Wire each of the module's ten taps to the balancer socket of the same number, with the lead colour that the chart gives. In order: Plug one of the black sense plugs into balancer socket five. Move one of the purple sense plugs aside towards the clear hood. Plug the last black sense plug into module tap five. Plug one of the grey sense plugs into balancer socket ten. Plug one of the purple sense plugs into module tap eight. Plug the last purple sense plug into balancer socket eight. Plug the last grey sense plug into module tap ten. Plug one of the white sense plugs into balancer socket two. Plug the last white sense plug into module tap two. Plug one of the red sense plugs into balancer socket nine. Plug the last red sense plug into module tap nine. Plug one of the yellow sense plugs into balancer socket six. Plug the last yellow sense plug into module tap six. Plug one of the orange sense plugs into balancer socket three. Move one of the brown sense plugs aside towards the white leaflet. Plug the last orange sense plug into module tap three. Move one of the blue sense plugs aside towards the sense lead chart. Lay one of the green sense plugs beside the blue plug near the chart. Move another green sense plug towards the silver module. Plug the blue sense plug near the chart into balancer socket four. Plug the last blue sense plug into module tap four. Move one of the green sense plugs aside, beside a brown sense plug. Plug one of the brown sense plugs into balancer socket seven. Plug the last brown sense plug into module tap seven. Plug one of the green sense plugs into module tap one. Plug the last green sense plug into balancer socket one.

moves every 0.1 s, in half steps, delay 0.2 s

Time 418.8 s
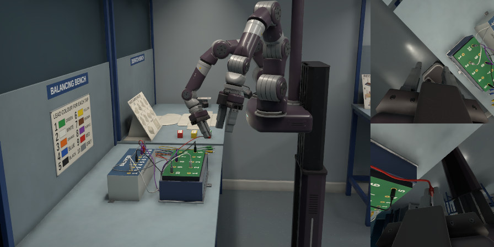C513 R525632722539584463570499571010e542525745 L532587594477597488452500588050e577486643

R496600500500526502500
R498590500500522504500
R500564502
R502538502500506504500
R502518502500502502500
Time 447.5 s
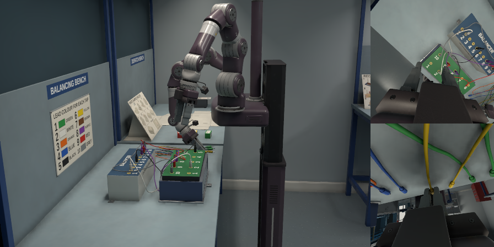C513 R520662768565573477534499594010e492554782 L493587622477597488452500588050e539486670

R437416419510490531500
R436418415510488535500
R436418415511486541500
R434420415509484545500
R432422415509484547500
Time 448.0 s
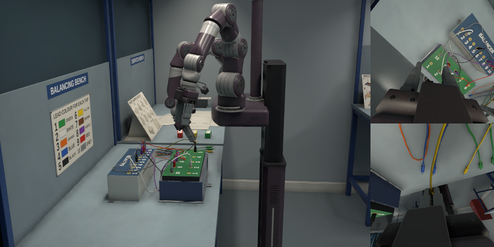C513 R505641748544589490525498597010e500527762 L493587621477597488452500588050e539486670

R428428411508484551500
R421438406508482553500
R416450401506482556500e547486456
R412466395504482556500 Le500498498
R410476393502482556500
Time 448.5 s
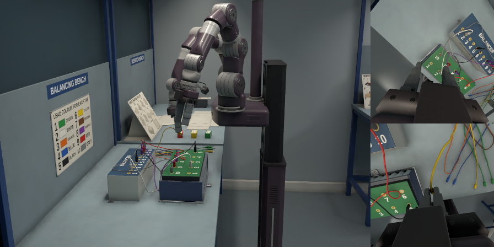C513 R486622724502600502511498599010e517509748 L493587621477597488452500588050e539486670

R407482392500482554500
R407488392500482552500
R407486392498482551500
R407488392497484549500
R412504397497486543500
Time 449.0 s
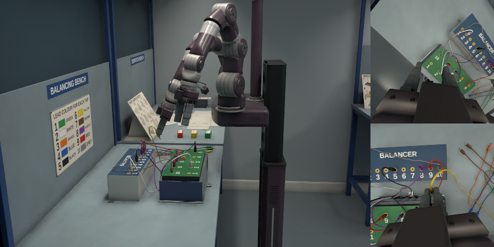C513 R463617696457590501497497600010e521516735 L493587621477597488452500588050e539486670

R419526408496486537500
R447548442495490529500
R475560477496492519500
R494550499497496510500
R501532506
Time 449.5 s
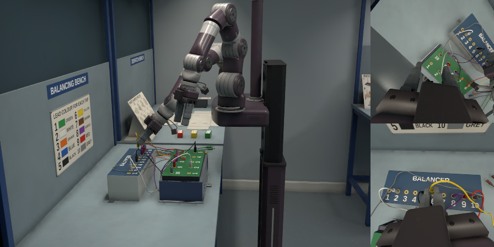C513 R445621674433574494488497599010e518538722 L493588621477597488452500588050e539486670

R503516506
R502508504
hold
hold
hold
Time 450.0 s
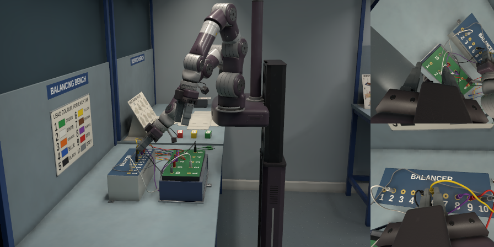C513 R444629674430571492486498599010e518545722 L493587621477597488452500588050e539486670

hold
hold
hold
R500498504
hold
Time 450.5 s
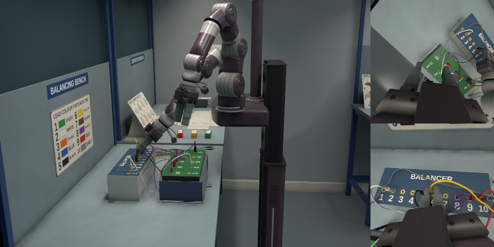C513 R444629674430571492486498599010e518546722 L493587621477597488452500588050e539486670

hold
hold
R506504503
R509508505500500502500
R509512505498500502500
R506512503498500502500
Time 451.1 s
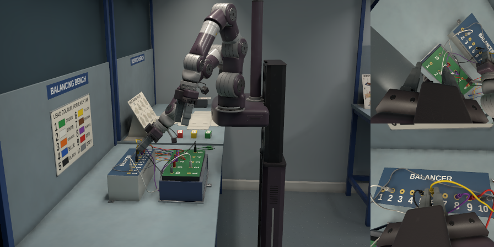C513 R445630674430571492486497599010e518546722 L493587621477597488452500588050e539486670

R502508502
R500506502
R496504502
R496504502
R500506502
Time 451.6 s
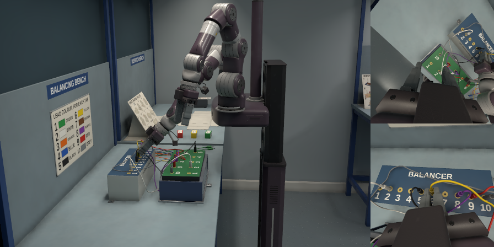C513 R445633674429570492486498599010e518548722 L493587621477597488452500588050e539486670

R502510504
hold
hold
R500504504500500500500
hold
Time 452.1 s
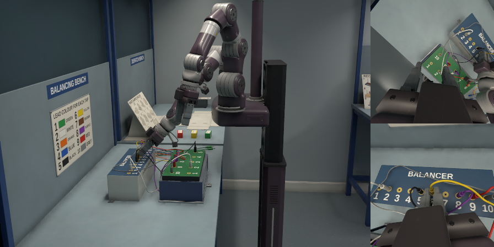C513 R445634674429570491486498599010e518550722 L494587621477597488452500588050e539486670

hold
R500508504
R500512504
R500516504
R500518504
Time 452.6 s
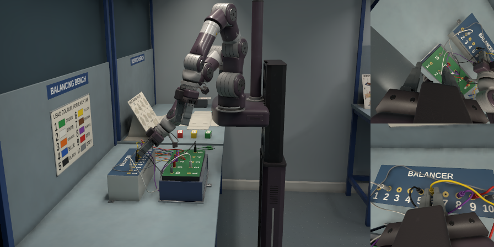C513 R445635674429570491486498599010e518550722 L494587621477597488452500588050e539486670

R500522504
R500526504
R500522504
hold
hold
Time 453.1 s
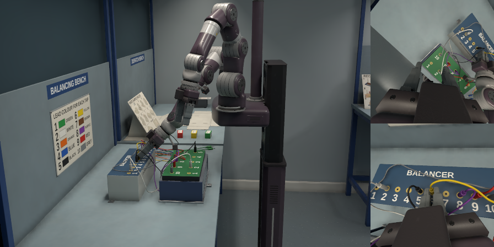C513 R445636674428568491486498599010e518553722 L494587621477597488452500588050e539486670

R502508504
R502500504
R502496504
R502494504
hold
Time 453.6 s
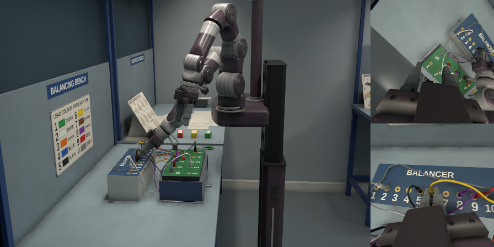C513 R445636674429570491486498599010e518552722 L493588621477597488452500588050e539486670

hold
R504500502
R504504502500500500510
R504504502500500500509
hold
